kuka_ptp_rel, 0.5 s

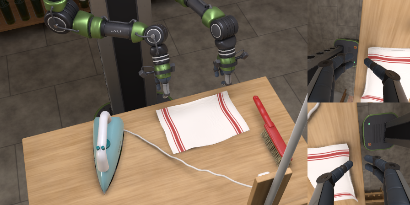R joints -60 -9 100 -36 -73 -114, 310 59 82, -1 -1 -100, -100 0 1, 27, tips 0 -22 146, 12 21 147, -12 21 147. L joints 18 -24 114 9 -62 160, 321 291 84, -19 1 -98, 98 0 -19, 24, tips 0 21 146, 12 -20 147, -12 -20 147. Torso joints 813. Camera 1277 -198 1299, -60 13 -79, 28 96 -5

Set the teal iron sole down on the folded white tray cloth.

R: PTP_REL {A1 10.78, A2 2.04, A3 12.80, A4 5.26, A5 -22.46, A6 3.17}
R: GRIP(45.9)
R: SET_thumb({thumb_x 0.0, thumb_y -3.0, thumb_z 0.0})
R: SET_index({index_x 0.0, index_y 2.0, index_z 0.0})
R: SET_middle({middle_x 0.0, middle_y 3.0, middle_z 0.0})
L: PTP_REL {A1 4.43, A2 0.27, A3 8.44, A4 2.83, A5 -6.50, A6 -3.48}
L: GRIP(23.9)
